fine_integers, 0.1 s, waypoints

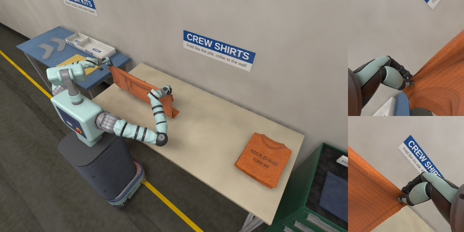R 530 -303 294, 45 -1 -89, 89 -1 45, 0, tips 13 28 105, 18 41 105, 4 40 106. L 538 315 293, 44 0 -90, -90 2 -44, 0, tips 12 -28 105, 18 -42 105, 2 -41 107. Base. Camera -301 -977 1317, 50 39 -77, 58 -82 -3
52972,-30283,29368,19772,19462,4622,0,1305,2837,10512,1840,4051,10501,367,3980,10576,53768,31520,29279,-19489,19809,-4595,37,1215,-2847,10486,1789,-4165,10534,226,-4125,10661,0,0,0

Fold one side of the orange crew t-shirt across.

50788,-30245,27039,19995,19678,4339,0,1713,6221,8822,1445,1973,9333,403,2893,9890,51617,31539,26925,-19691,20003,-4302,0,1669,-6111,8793,1507,-2095,9415,461,-2870,9889,-18,82,7
